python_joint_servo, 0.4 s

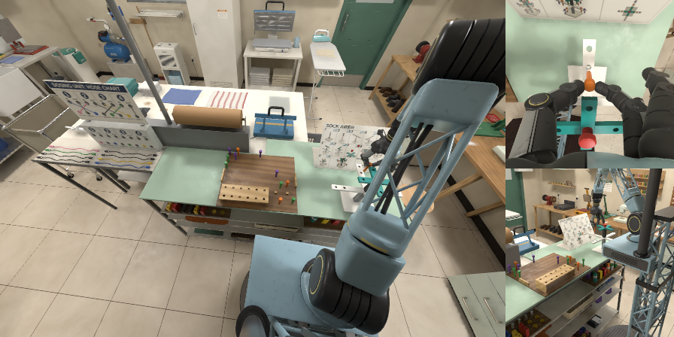R joints 14 37 -18 102 14 42 50, 659 -312 1134, 1 -3 -100, 3 -100 3, 15, tips 0 -20 175, 30 94 176, 0 18 177, -30 94 176. Torso joints 705. Base. Camera 12 215 1847, 58 10 -81, 16 -99 0
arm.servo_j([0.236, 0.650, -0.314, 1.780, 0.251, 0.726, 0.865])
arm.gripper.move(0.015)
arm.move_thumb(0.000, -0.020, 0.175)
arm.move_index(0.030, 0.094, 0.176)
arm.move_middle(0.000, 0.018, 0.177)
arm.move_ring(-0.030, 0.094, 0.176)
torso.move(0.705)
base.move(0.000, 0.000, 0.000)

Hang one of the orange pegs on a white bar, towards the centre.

arm.servo_j([0.235, 0.657, -0.313, 1.781, 0.252, 0.714, 0.866])
arm.gripper.move(0.000)
arm.move_thumb(0.000, -0.013, 0.172)
arm.move_index(0.030, 0.095, 0.176)
arm.move_middle(0.000, 0.005, 0.172)
